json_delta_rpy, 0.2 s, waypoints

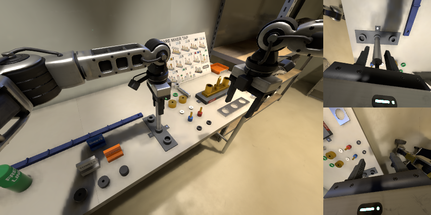R 440 -252 207, 0 0 -100, -92 -39 0, 72. L 497 12 150, 0 0 -100, 93 38 0, 44. Base. Head 0 42. Camera 124 0 485, 74 0 -67, 0 -100 0

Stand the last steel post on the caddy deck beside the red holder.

{"left": {"grip": 0.00}}
